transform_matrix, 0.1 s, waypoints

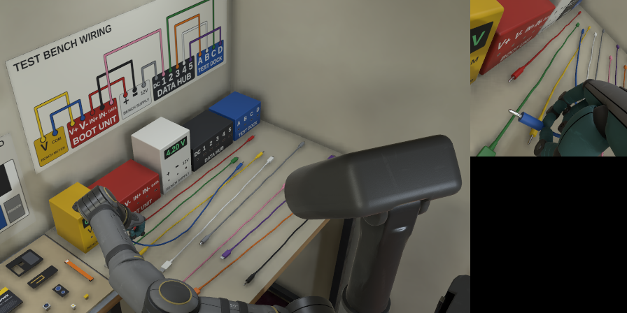R 565 -23 56, 8 10 -99, -4 -99 -11, 0, tips 13 34 91, 17 46 92, 5 36 59. Base. Camera -162 539 995, 48 -64 -61, -79 -61 2
matrix: 0.996 -0.043 0.082 0.565 -0.052 -0.993 0.104 -0.023 0.077 -0.108 -0.991 0.056; gripper: 0.000; thumb: 0.013 0.034 0.091; index: 0.017 0.046 0.092; middle: 0.005 0.036 0.059
base: 0.000 0.000 0.000

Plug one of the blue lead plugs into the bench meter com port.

matrix: 0.913 -0.296 0.281 0.606 -0.347 -0.926 0.151 -0.019 0.215 -0.235 -0.948 0.025; thumb: 0.016 0.043 0.085; index: 0.017 0.038 0.087
base: 0.000 0.001 0.000
